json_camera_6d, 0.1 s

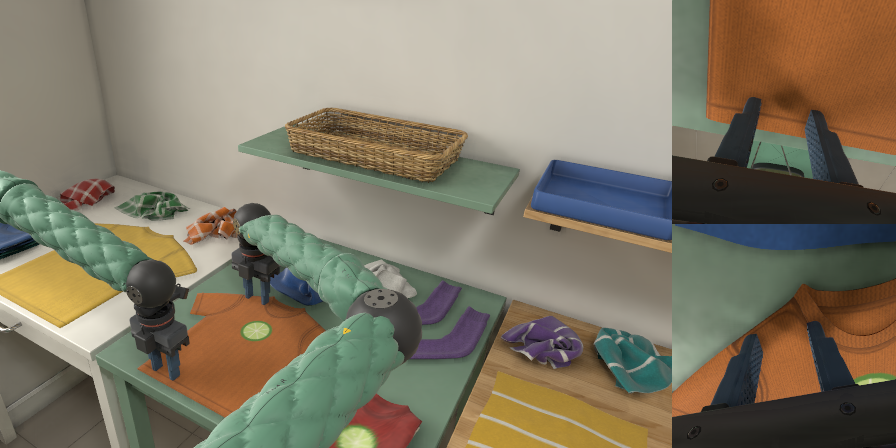R -197 180 1241, -3 89 46, 86 25 -43, 39. L -347 294 1011, -3 88 47, 86 26 -44, 39. Base. Camera 1558, 3 -89 -46
{"right": {"position": [-0.197, 0.180, 1.241], "rotation": [0.502, -0.389, 0.773, 0.865, 0.253, -0.434], "gripper": 0.039}, "left": {"position": [-0.347, 0.294, 1.011], "rotation": [0.506, -0.388, 0.770, 0.862, 0.259, -0.436], "gripper": 0.039}, "base": [0.000, 0.000, 0.000]}

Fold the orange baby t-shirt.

{"right": {"position": [-0.197, 0.182, 1.242], "rotation": [0.502, -0.389, 0.773, 0.865, 0.252, -0.434], "gripper": 0.039}, "left": {"position": [-0.347, 0.296, 1.012], "rotation": [0.506, -0.388, 0.770, 0.862, 0.259, -0.436], "gripper": 0.039}, "base": [0.000, 0.000, 0.000]}
